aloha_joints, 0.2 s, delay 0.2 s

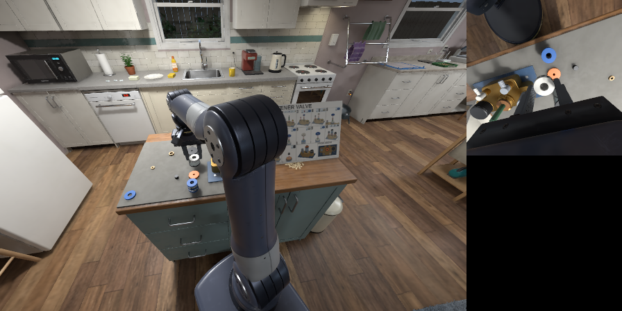R joints 0 21 76 -1 83 24, 491 2 1078, 0 -1 -100, 40 92 -1, 40. Torso joints 466. Base. Camera 12 110 1499, 63 -39 -67, -52 -85 0
[-0.008, 0.361, 1.334, -0.009, 1.445, 0.416, 0.36, 0.466, 0.000, 0.000, 0.000]

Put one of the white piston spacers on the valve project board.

[-0.227, 0.446, 1.403, -0.003, 1.290, 0.635, 0.27, 0.466, 0.000, 0.000, 0.000]
